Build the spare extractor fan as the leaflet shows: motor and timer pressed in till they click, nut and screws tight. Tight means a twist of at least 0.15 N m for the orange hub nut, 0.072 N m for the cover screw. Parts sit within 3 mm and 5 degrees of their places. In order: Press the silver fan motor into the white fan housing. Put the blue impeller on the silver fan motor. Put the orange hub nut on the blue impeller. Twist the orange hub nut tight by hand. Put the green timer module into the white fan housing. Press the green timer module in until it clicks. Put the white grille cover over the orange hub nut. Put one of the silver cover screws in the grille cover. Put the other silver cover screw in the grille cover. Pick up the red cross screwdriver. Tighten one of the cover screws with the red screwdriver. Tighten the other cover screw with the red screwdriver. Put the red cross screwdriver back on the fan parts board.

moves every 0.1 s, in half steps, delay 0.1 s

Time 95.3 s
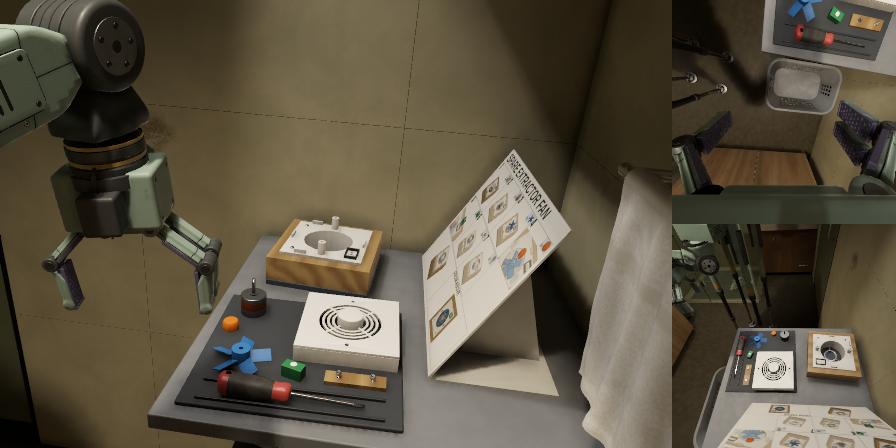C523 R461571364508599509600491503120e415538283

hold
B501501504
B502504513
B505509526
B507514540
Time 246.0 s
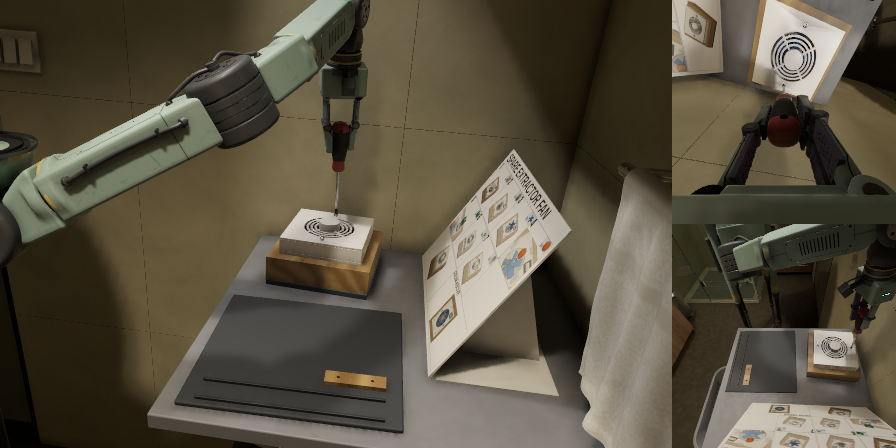C523 R509563509502599513400502497031e473531423

R500506500499508502500
hold
hold
R500500500500494500500
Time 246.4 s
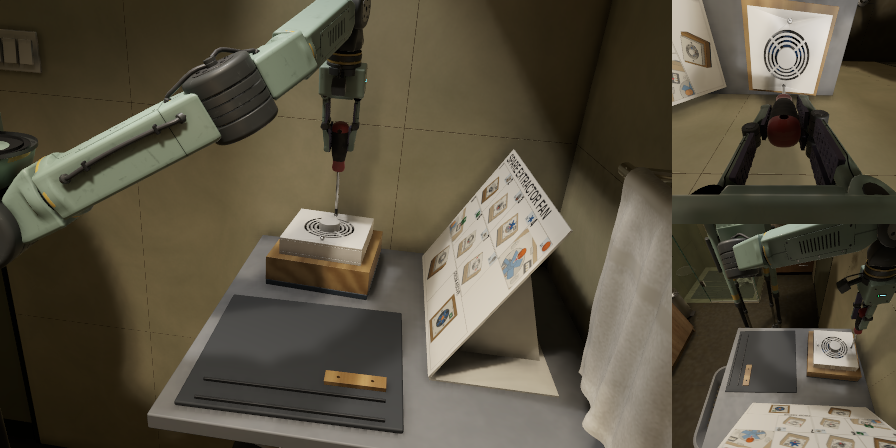C523 R509563509502599513401500511031e472530423

R499494502499478498500
R500492500498440493500
R500496500499404489500
R502500501500386485500
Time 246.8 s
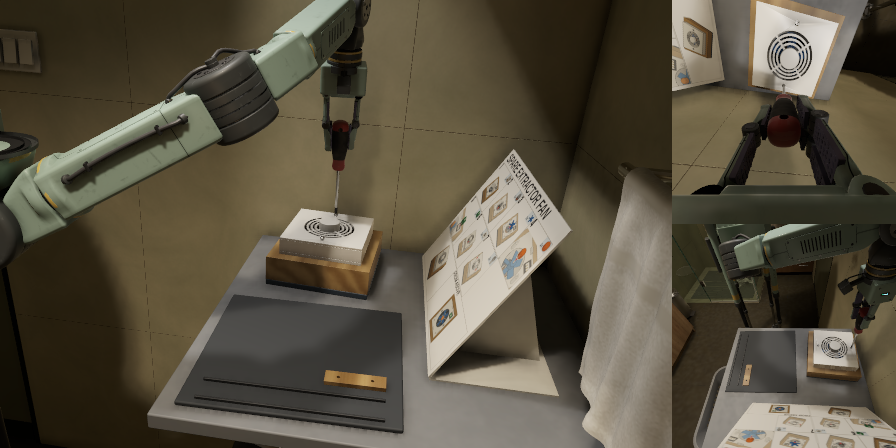C523 R509562509501599512402504482031e473532424

R502500501500382485500
R502500501498378485500
R502500501498380485500
R501500502499380483500
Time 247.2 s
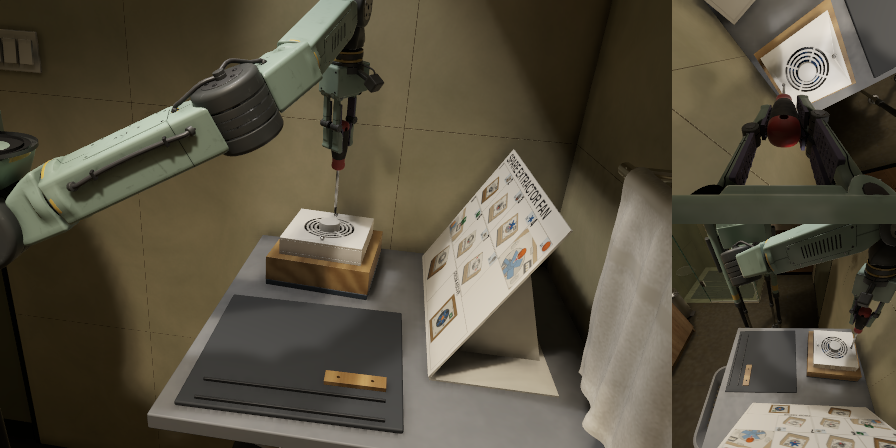C523 R509562509501599512441511420031e474534425

R501500502499378483500
R499498502498380485500
R499498502498378485500
R499500502500376485500
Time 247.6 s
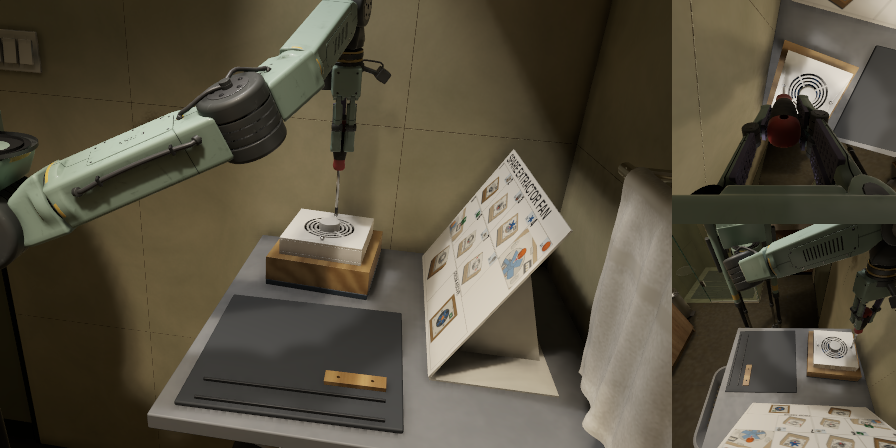C523 R510562510502599512522512403031e475537426

R500500500498378485500
R498500499498380485500
R498500501498378485500
R498500501500380485500
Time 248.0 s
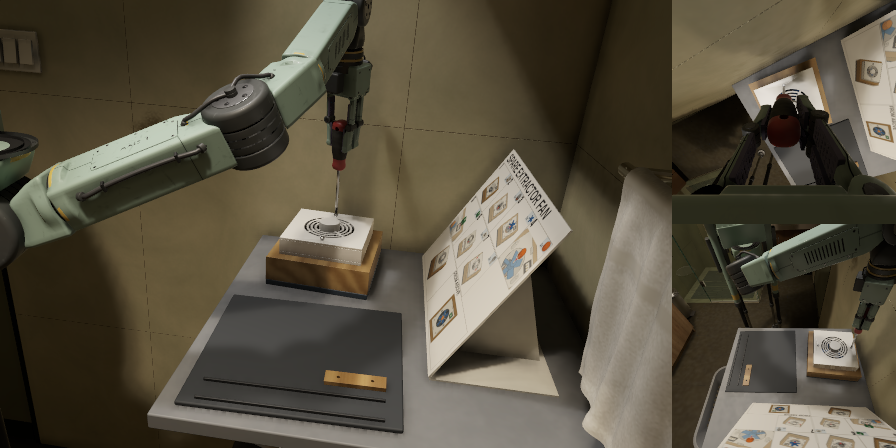C523 R509562510501599512594503465031e476540427

R498500499498378485500
R498498499498378485500
R498500499498378485500
R500500500500380485500
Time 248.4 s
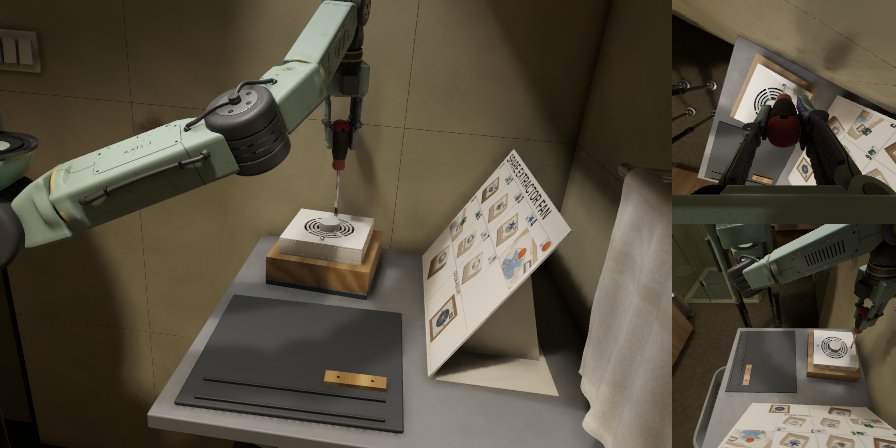C523 R509562510501599512592494539031e477541428

R500500500498378485500e499500498
R498500499498380485500
R498500499498388485500
R501506498501426490500
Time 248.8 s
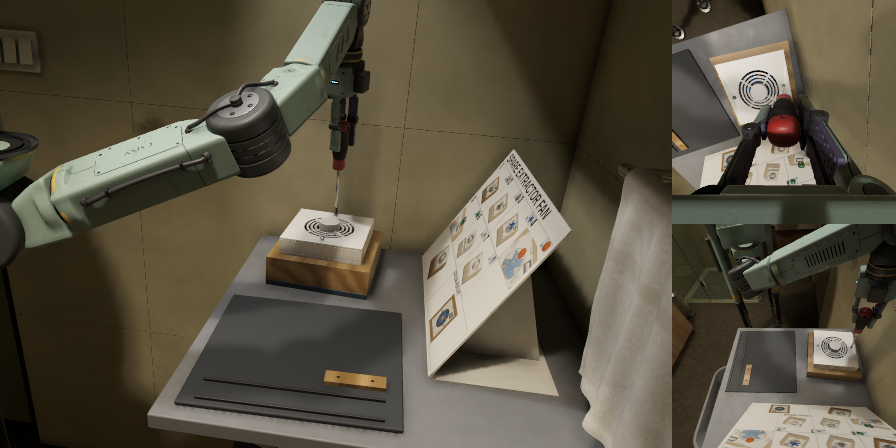C523 R509562510501599512518488598031e477542428

R501510498501480498500
R500508500500544506500
R499506502501592513500
R501506502500616515500
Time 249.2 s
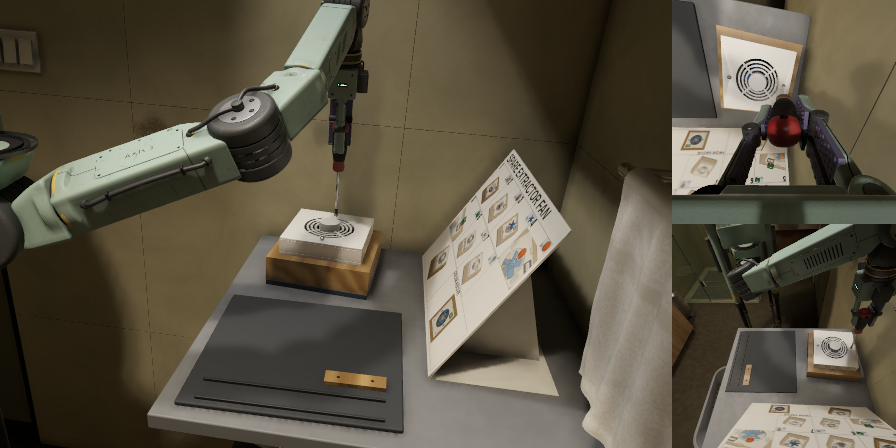C523 R509563510502599513519487597031e478542427

R501506502501622517500
R502506501501626517500
R502506501501626517500
R502506501501624517500
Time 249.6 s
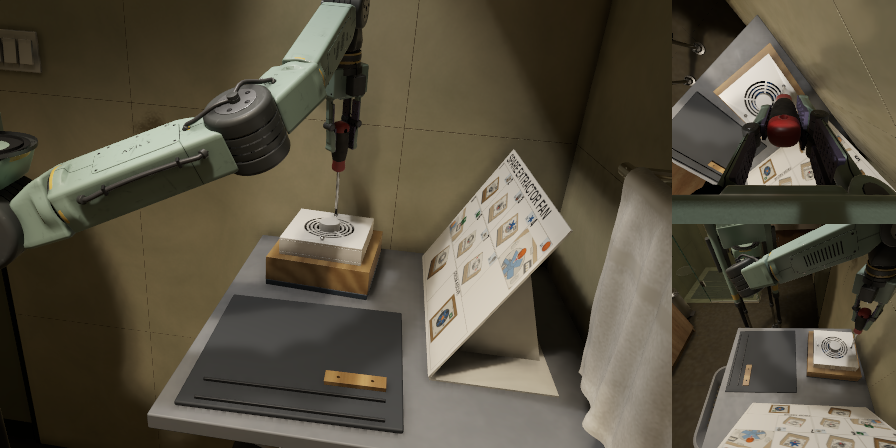C523 R509563510502599513581491558031e477540426

R502506501501624517500
R502506501501626517500
R502506501501622517500e498494501
R502506501501624517500
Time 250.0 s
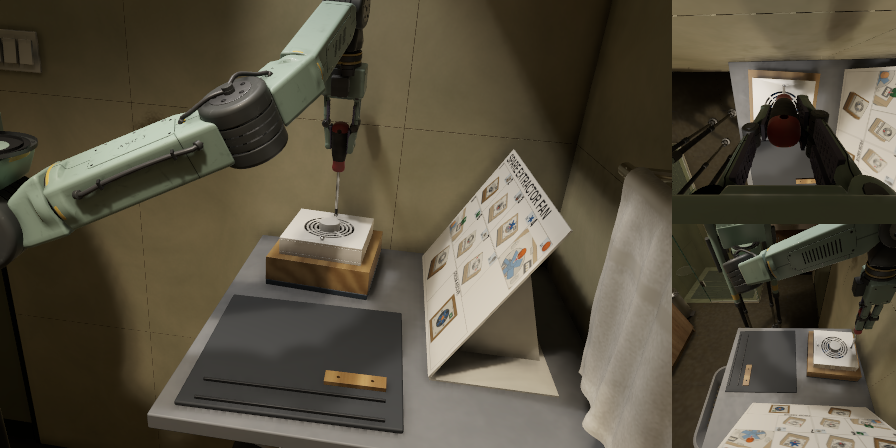C523 R509563510502599513597502474031e476538425

R502506501501626519500
R501506498501624517500
R500506500501626517500
R500506500501626517500
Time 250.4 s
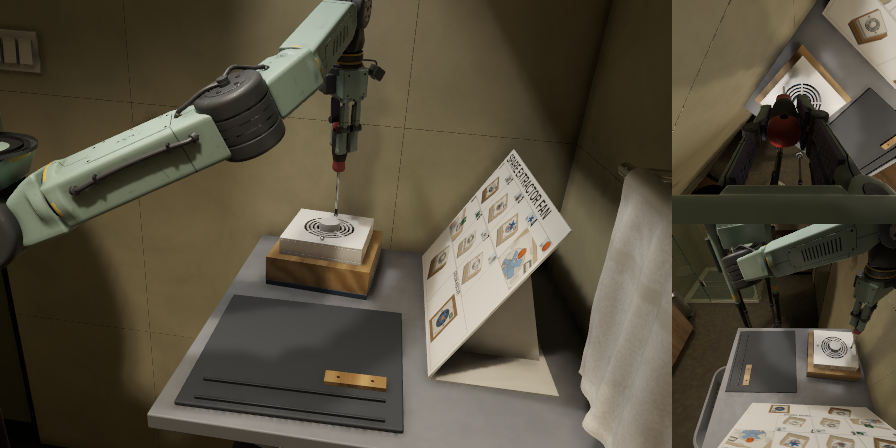C523 R509563510502599513542511410031e475535425

R500506500501624519500
R500506500501626517500e497490497
R500506500501624517500
R500506500501624517500e499496498
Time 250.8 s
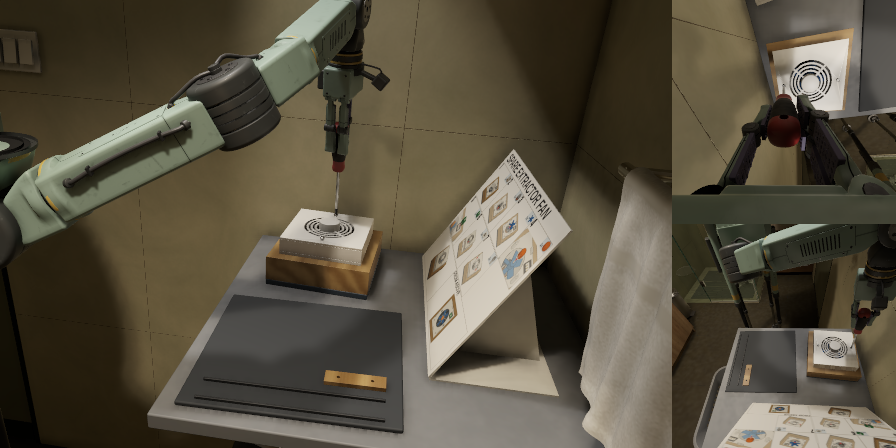C523 R509563509502599513447512416031e473531424

R500506500501624517500e504508501
R498506501501624517500
R498506501501618517500e498498499
R499506502501576511500
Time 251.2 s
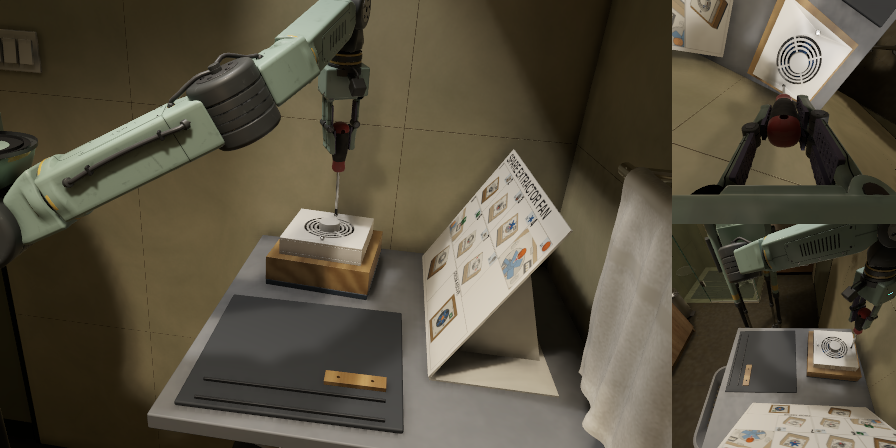C523 R509563509502599513403505477031e473532424

R500506500500532506500
hold
hold
R499500502498492499500
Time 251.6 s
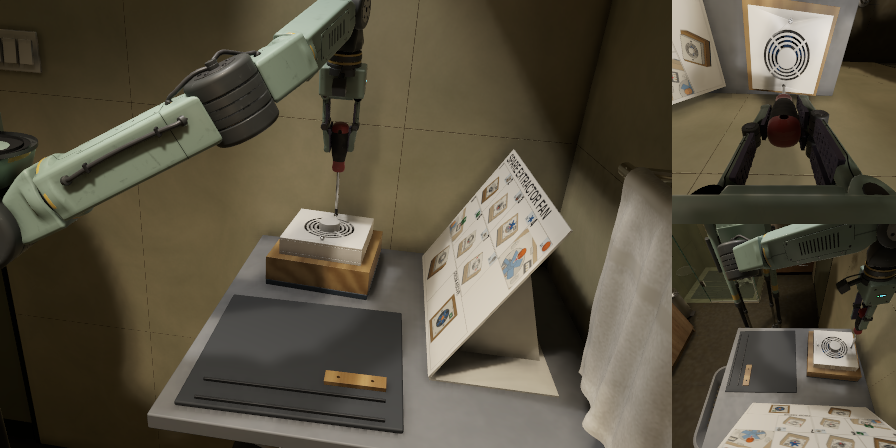C523 R509563509502599513401500510031e473531423

R499494502499478498500
R500492500498442493500
R502494501499404489500
R502500501500384485500
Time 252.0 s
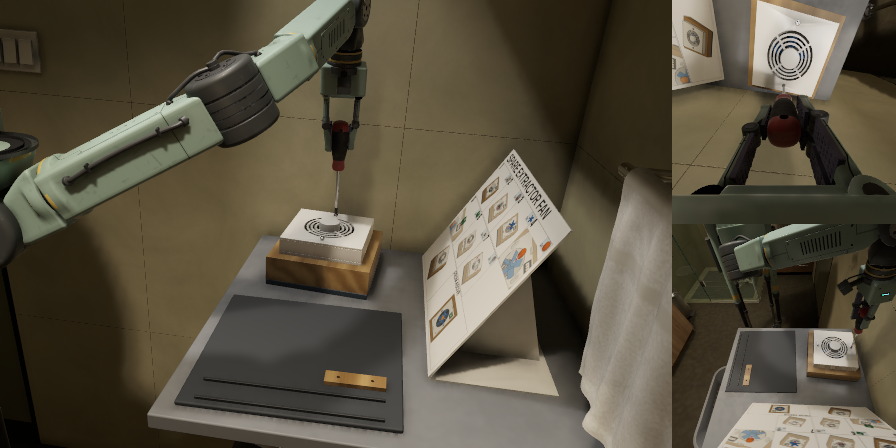C523 R509562509502599512400503491031e473531424

R502502501500380485500
R500500500498380485500
R502498501499378483500
R501500502499378483500
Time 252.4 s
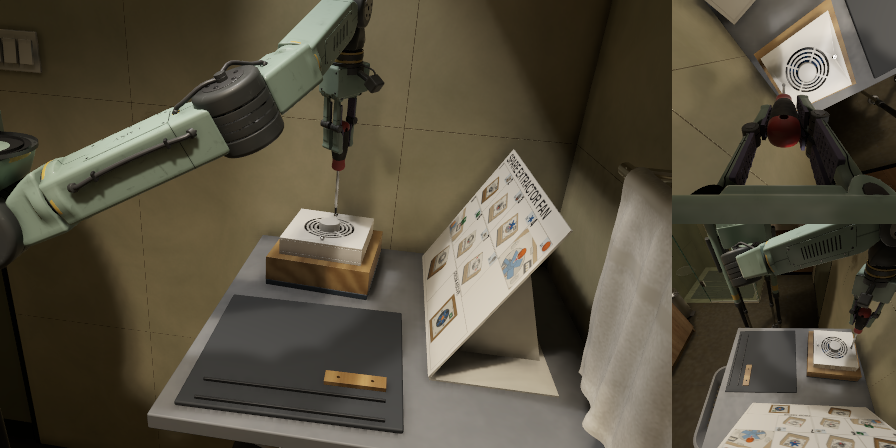C523 R509562509501599512450511414031e475535425

R502500501498378485500
R499500502498378485500
R499500502498376485500
R499500502498380485500
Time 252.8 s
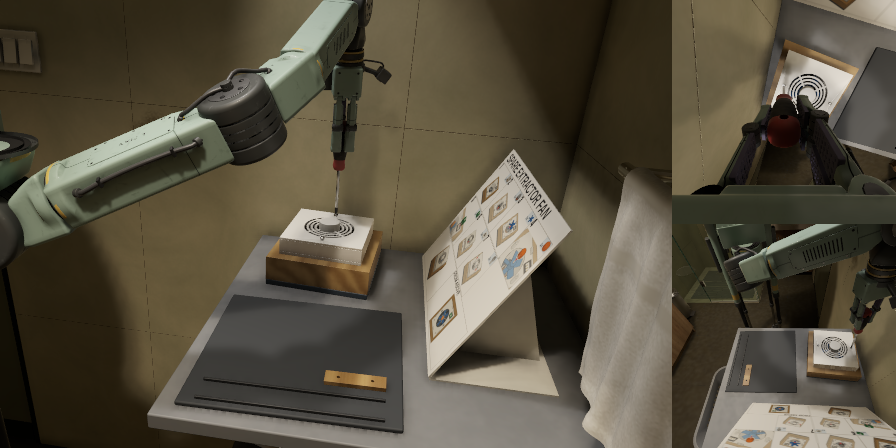C523 R509562510501599512535511407031e476538427

R498498501498380485500
R498500501500380485500
R499500502500378485500
R500500500498378485500
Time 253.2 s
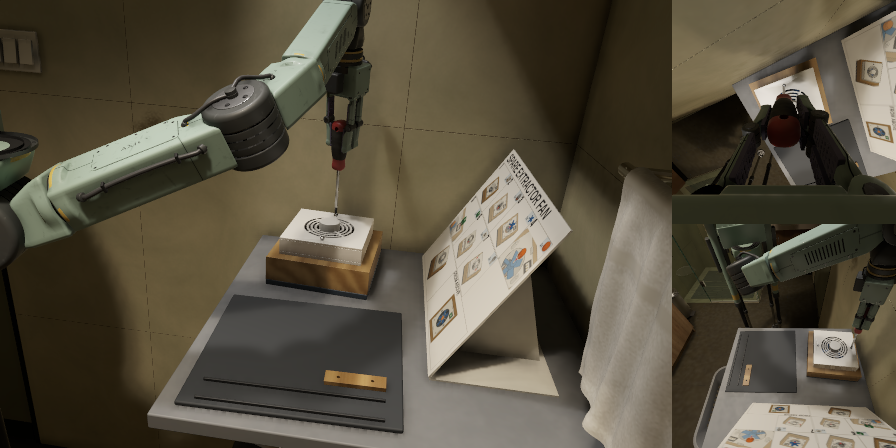C523 R509562510501599512590504456031e476540427

R498498499499380483500
R498498499498380485500e505516505
R498500499498380485500
R498502499498376485500e502504501
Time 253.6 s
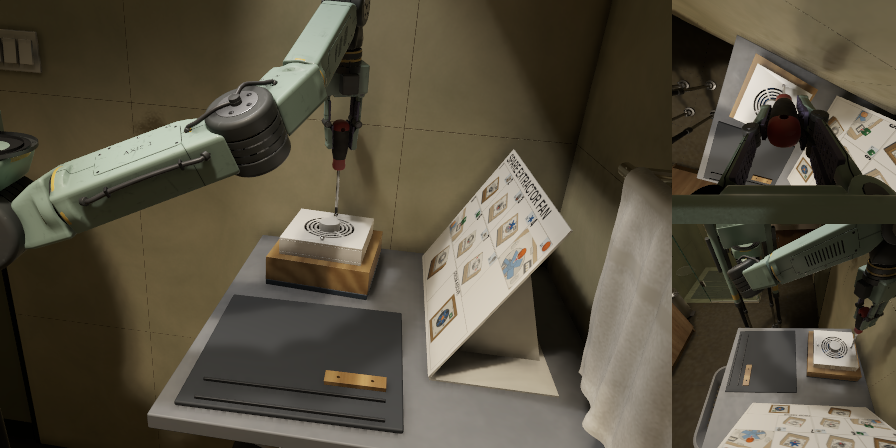C523 R509562510501599512586493550031e478543428

R498500499498380485500e496490493
R498498499498382485500
R501500498500386485500
R501506498500428492500
